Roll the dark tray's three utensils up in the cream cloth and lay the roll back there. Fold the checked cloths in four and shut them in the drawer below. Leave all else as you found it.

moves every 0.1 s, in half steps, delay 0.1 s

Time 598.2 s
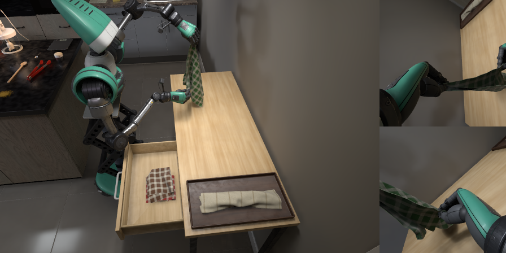C545 R496707543552522582584500446000t514541624i520551626m502547625r487547621l472549609e400723452 L504640564543585530434507575000t515458624i524451625m505451626r488454622l472451609e412614628

R512482451484492507500 L504504504482482509500
R512480451482492507500e539466438 L504504504480482509500e498498500
R512476453480492507500 L504504504478480507500
R514474453480492507500 L502504504478480507500
R514474453480492509500 L502508504478482507500
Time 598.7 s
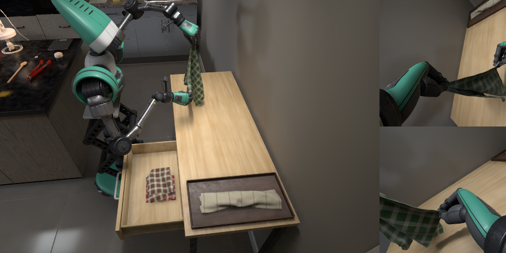C545 R499702529544540580588498452000t514541624i520551626m502547625r487547621l472549609e409715437 L505641564530593520421512560000t515457624i524451625m505451626r488454622l472451609e412613627

R514474455480492507500 L502508506478482507500
R512474457480490507500 L502508506478482509500
R512472459480490507500 L502510504476480509500
R508470462480492507500 L502510502476480507500
R506468462480492505500 L500510502478482505500
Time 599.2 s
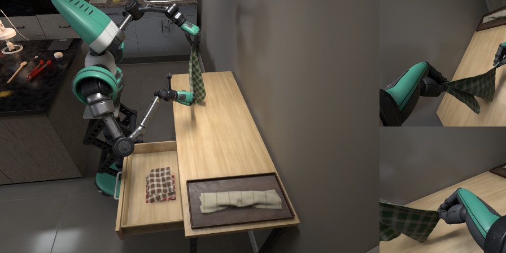C545 R502696517535556575592496460000t513541624i520551626m502547625r487547621l472549609e418705426 L505644565521598505411517543000t515457624i525451625m505451627r488454622l472451609e412616629

R506468464480492503500e522454467 L498510504478482503500
R506466464478492501500 L496510504476482501500
R504466466476490499500 L492510500476482499500
R504464468476490499500 L490510501476482499500e481508517
R504464468478492499500 L488512499476482499500e479508517
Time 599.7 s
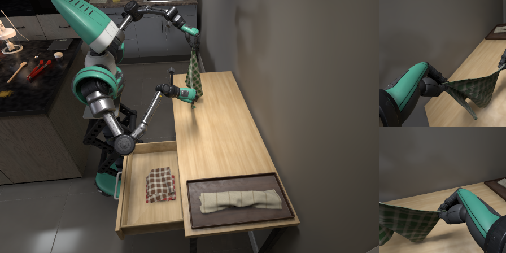C545 R504688507529570565594491468000t513542624i520551626m502547625r487547621l472549609e423694419 L504647565519597488405522524000t515457624i525451625m505451626r488454622l472451609e410619633

R502462468478492499500 L488512499476482499500e481510517
R503460472476490499500 L486514499476482499500
R503460474476490497500 L486514499476482499500
R501462478476490497500 L488518499476484499500
R501460478476490497500 L488516497476484501500
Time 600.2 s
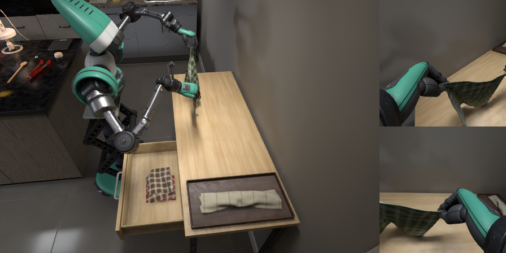C545 R504680500526581553596485477000t513542624i520551626m502547625r487547621l472549609e428685415 L502649564523593472404526505000t515457624i525451625m505451626r488454622l472451609e405622637

R499460480474490497500 L488518497478486501500
R499460482474488497500 L488520497478488501500
R497458484472488497500 L488522497478488501500
R497458486472488497500 L486522497478488501500
R495458488472488497500 L486524495478488501500
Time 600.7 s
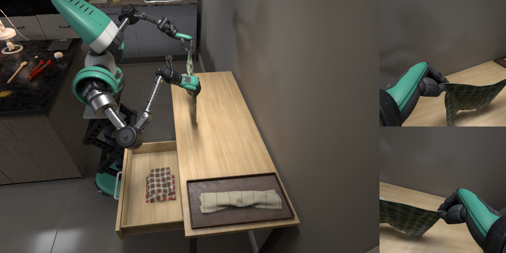C545 R504669493524591534597477492000t513542624i520551626m502547625r487547621l472549609e433677416 L499655562528585455404525486000t515457624i525451625m505451626r488454622l472451609e402627641

R495458490474488497500t505526488e520460501 L486524495478490501500
R496466492480490497500e514464499 L488520495482492501500
R498476492486494497500 L492514496488494501500
R498488496492496498500 L496506498494496500500
hold
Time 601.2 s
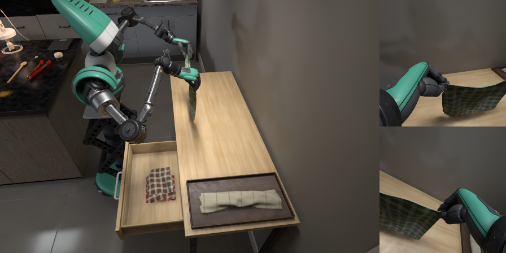C545 R503660490524596517597475506000t513542624i520551626m502547625r487547621l472549609e438669417 L496660561532577444406521474000t515457624i525450625m505451626r488454622l472451609e399632643

hold
hold
hold
hold
hold
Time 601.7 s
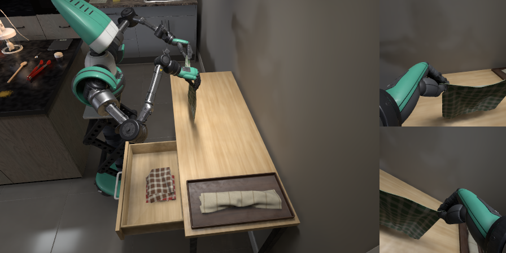C545 R503660490524596516596474507000t513542624i520551626m502547625r487547621l472549609e438669417 L496660560532576444406521474000t515457624i525450626m505451626r488454622l472451609e399632644

hold
hold
hold
hold
hold
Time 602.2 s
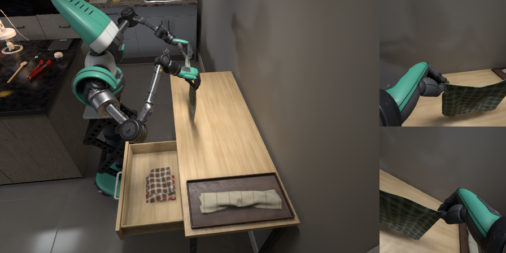C545 R503660490524596516596474507000t513542624i520551626m502547625r487547621l472549609e438669417 L496660560532576444406521474000t515457624i525450626m505451626r488454622l472451609e399632644

hold
hold
hold
hold
hold
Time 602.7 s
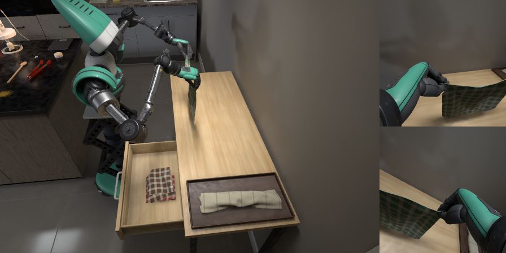C545 R503660490524596516596474507000t513542624i520551626m502547625r487547621l472549609e438669417 L496660560532576444406521474000t515457624i525450626m505451626r488454622l472451609e399632644

hold
hold
hold
hold
R490498503500500502500 L490500501498502502500
R480498503500500506500 L480500503498504504500
